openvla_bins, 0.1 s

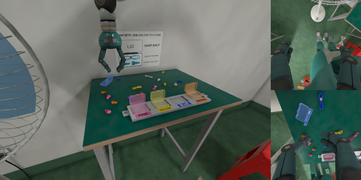R -99 -98 446, 0 86 51, 97 -14 22, 24, tips 0 -21 145, 12 20 146, -12 20 147. L -226 -7 -125, 0 86 51, 70 -37 61, 126, tips 0 75 145, 12 -74 147, -12 -74 147. Base. Head -45 31. Camera 247, 0 -86 -51

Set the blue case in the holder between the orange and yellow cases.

121 127 139 128 153 143 49 128 128 128 128 128 128 128 128 128 128 128 128 128 128 128 255 128 128 128 128 128 128 128 128 128 128 128 128 128 128
